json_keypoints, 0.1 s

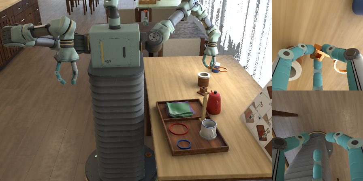R 423 -191 340, 25 0 -97, -70 -70 -18, 38, tips 0 -27 147, 23 13 146, -23 13 147. L -248 641 102, -2 0 -100, -74 67 1, 21, tips 0 18 146, 13 -8 145, -19 -11 146. Base. Camera 1552 88 883, -88 1 -47, 3 100 -2
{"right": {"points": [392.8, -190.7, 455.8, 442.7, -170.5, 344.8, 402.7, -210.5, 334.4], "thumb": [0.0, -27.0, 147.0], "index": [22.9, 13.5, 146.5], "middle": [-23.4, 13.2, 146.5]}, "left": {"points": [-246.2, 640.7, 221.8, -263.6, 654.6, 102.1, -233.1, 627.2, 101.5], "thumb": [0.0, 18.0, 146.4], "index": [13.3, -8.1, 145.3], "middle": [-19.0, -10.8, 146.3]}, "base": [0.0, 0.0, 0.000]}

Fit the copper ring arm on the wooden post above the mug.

{"right": {"points": [393.1, -190.4, 455.7, 443.0, -170.1, 344.7, 402.8, -210.3, 334.3], "thumb": [0.0, -26.9, 147.0], "index": [23.2, 13.5, 147.1], "middle": [-23.9, 13.7, 146.8]}, "left": {"points": [-190.3, 648.3, 251.7, -200.4, 658.5, 131.9, -183.7, 638.8, 131.5], "thumb": [0.0, 5.6, 140.9], "index": [1.9, -1.6, 139.3], "middle": [-3.1, 2.2, 137.3]}}
